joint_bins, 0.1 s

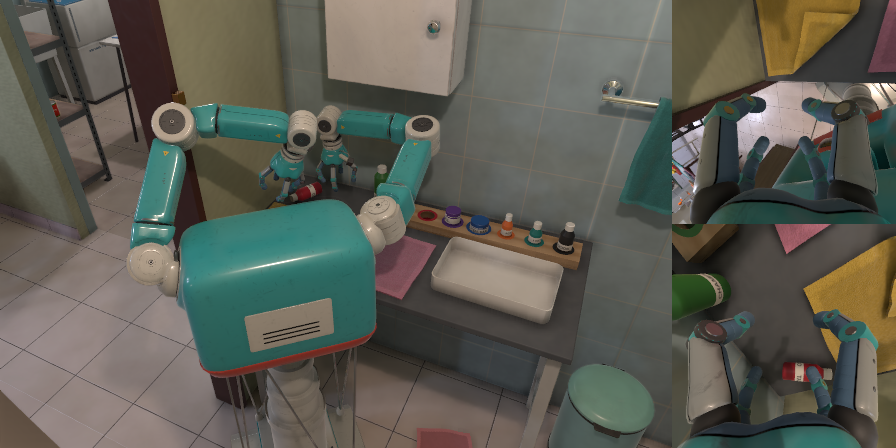R joints 98 66 -80 100 -80 93 170, 487 -280 129, 3 -11 -99, 44 90 -9, 84, tips 0 -49 123, 48 0 123, 0 48 123, -48 0 123. L joints 144 16 -75 92 -59 103 11, 268 -56 275, 34 30 -89, 1 -95 -31, 56, tips 0 34 123, 35 0 123, 0 -35 123, -35 0 123. Torso joints 323. Base. Camera -925 96 1020, 78 -20 -59, -27 -96 -3

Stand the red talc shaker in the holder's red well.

130 112 127 107 127 129 123 170 128 128 128 128 128 128 128 128 128 128 128 128 128 128 128 128 128 128 128 113 128 128 128 128 128 128 128 128 128 128 128 128 128 128 128 128
